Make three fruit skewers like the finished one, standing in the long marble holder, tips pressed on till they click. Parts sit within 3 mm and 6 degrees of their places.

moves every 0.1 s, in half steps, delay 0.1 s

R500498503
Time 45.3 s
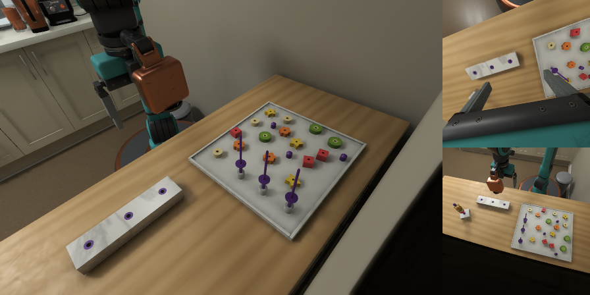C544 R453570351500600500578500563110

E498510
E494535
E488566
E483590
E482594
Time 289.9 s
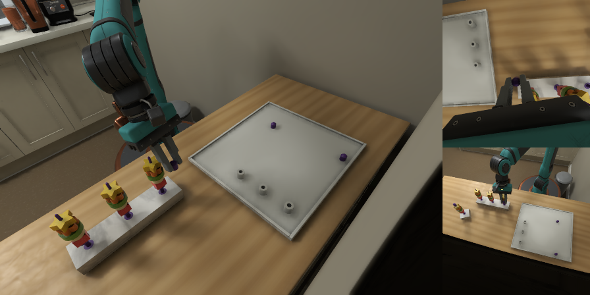C544 R458596336527594479437501422017

R370456438
R371456438
R375462440
R384468445
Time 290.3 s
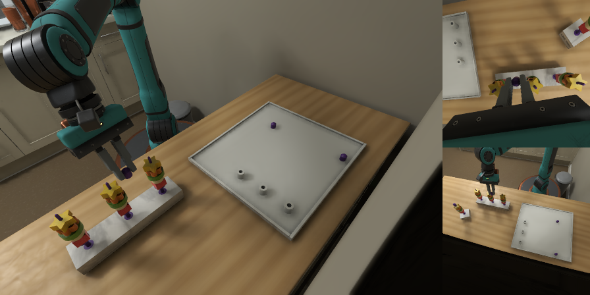C544 R437589326526594478436500423017

R402480454
R424492465
R452502477500500500500
R473506489
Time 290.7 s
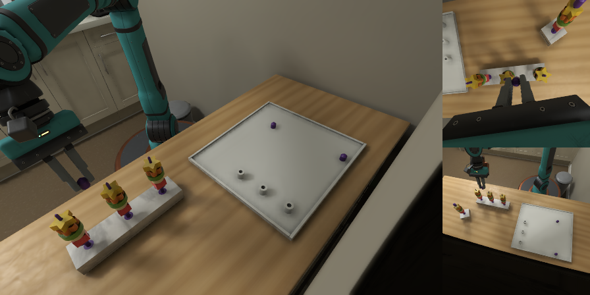C544 R423587319526594478436500423017

R489506496
hold
hold
R500498503
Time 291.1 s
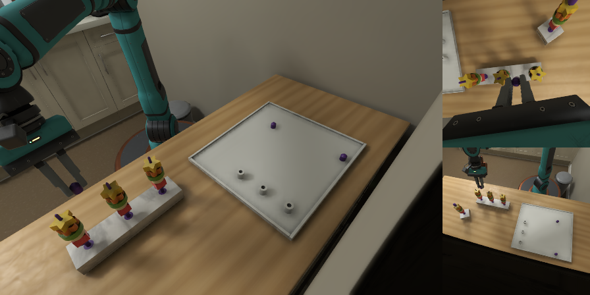C544 R421588318526594479436500423017

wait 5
R502496506
hold
hold
hold
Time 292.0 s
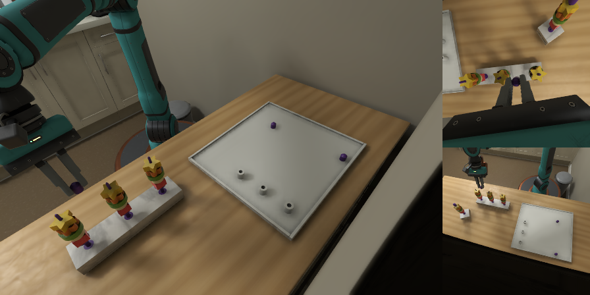C544 R422588319526594479436500423017

hold
R488498489
R475498474
R460500455
R454502447
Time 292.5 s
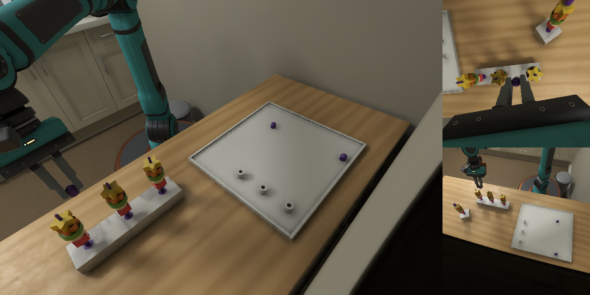C544 R418588315526594479436500423017

R461508457
R474514472
R488520489
R496522498
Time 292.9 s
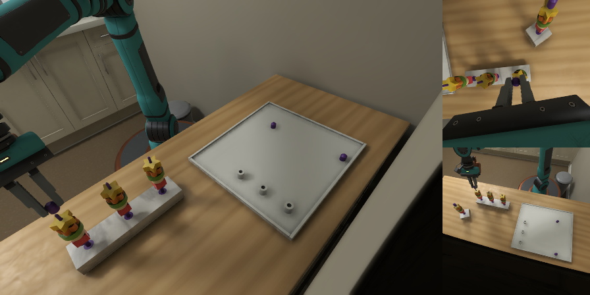C544 R413590309526594479436501423017

R498524501
R500522503
R500520503
R501520502
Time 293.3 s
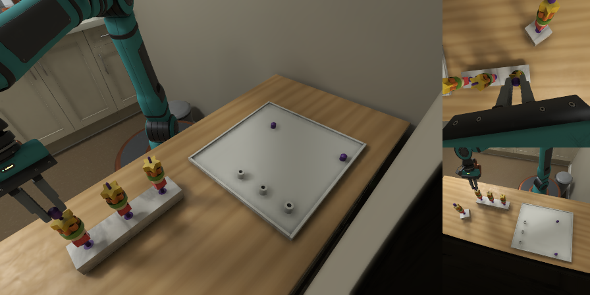C544 R413594309527594478436500423017

hold
R501514502
hold
hold
R500498503
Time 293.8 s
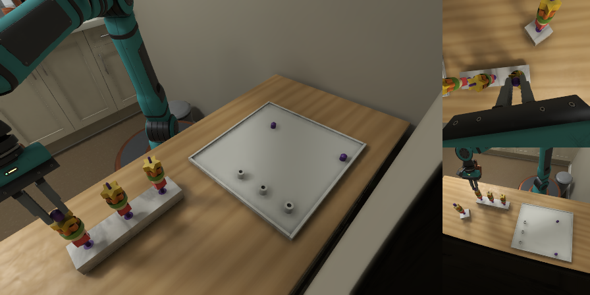C544 R413595309527594478436500423017

R500490503
R500488503
hold
hold
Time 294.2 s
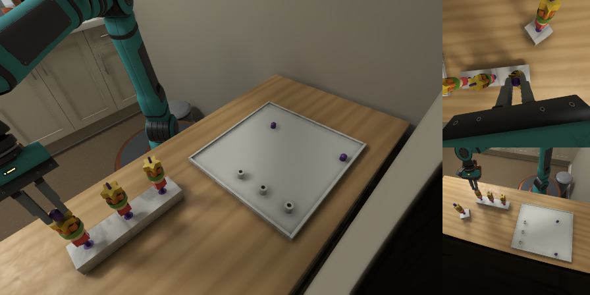C544 R413594308526594479436500423017

hold
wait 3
R501500502
R501504502
hold
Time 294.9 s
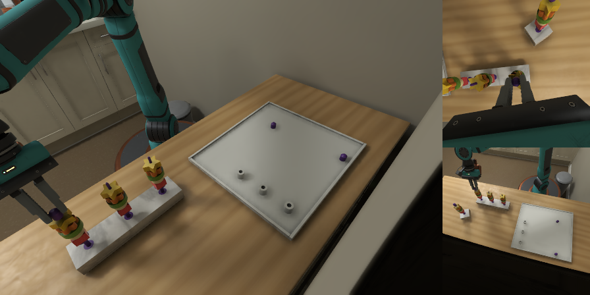C544 R413594308526594479436500423017

hold
hold
hold
R500496503500500500518
hold
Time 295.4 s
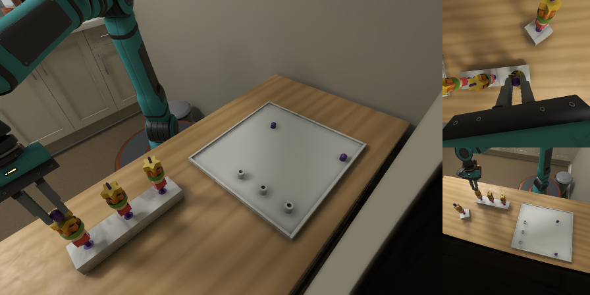C544 R413595308526594479436500423025

hold
R500498503
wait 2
R499482506
R501464507
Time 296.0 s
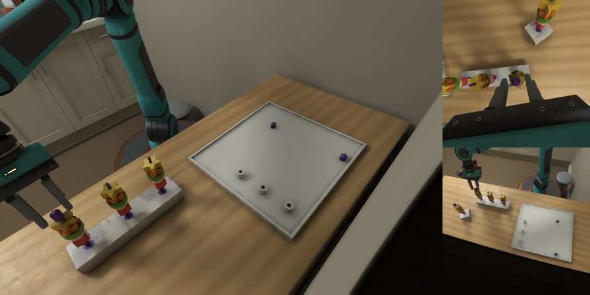C544 R413595308526594479436500423035

R510446518
R521442529
R545456548500496500500
R569476565500494500496
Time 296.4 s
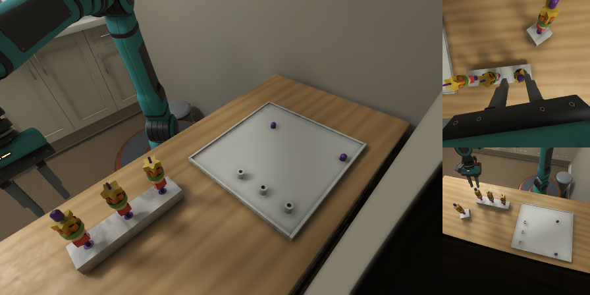C544 R416587312526594479436500423035

R589494579500490500500
R601504590499486498500
R607508594499484498500
R610510595500482500500
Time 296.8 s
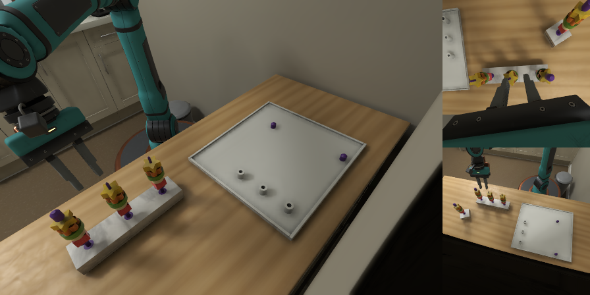C544 R432587326528594480442500419031

R610512595500482500500
R609512595500480500500
R609512596502480499500
R609512595502478499500
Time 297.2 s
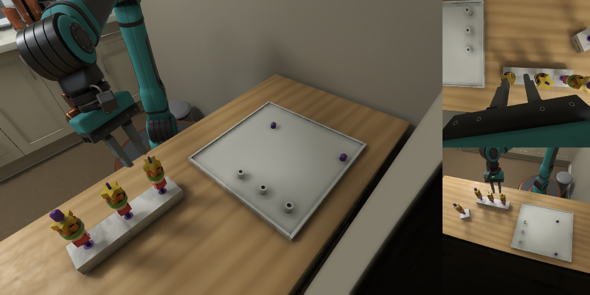C544 R450589341529594483451500413031

R610510596501478497500
R610512596499478498500
R609510596499478498500
R609512596500478500500
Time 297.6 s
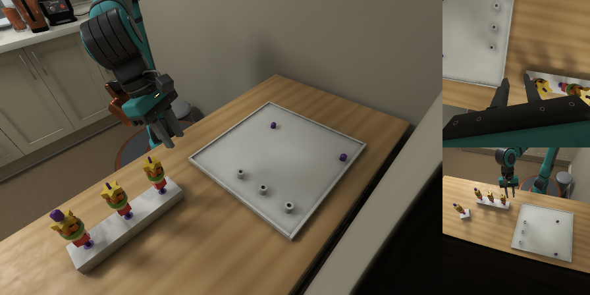C544 R466591355531594486460500408031

R609512595502480499500
R609512595502480499500
R609512595501482497500
R608510596501482497500
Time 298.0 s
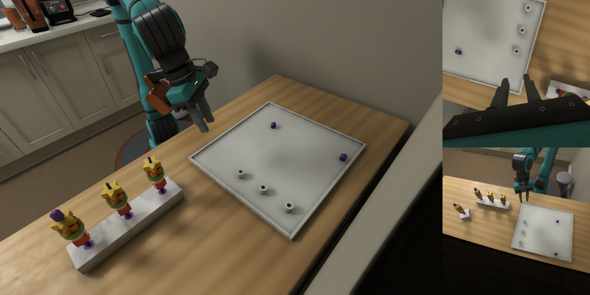C544 R486594372532594490472500404031

R609510595501484498500
R610512595501486498500
R609514593500490500500
R609518595
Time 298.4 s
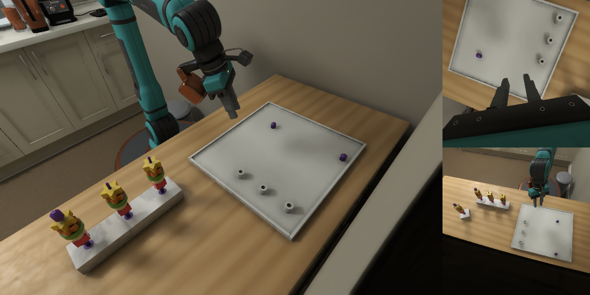C544 R504596387533594493480500402031

R609524592
R606534591502498498500
R601548586
R594564581
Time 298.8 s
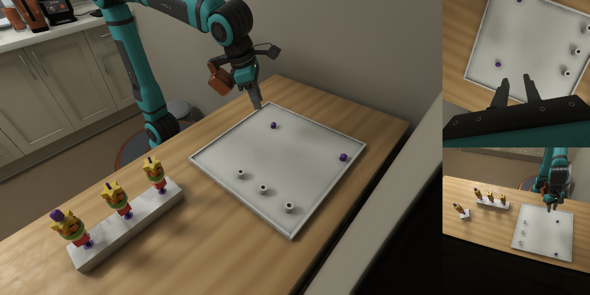C544 R522602402533594493481499402031

R579580568
R561588553
R537584534
R520570519
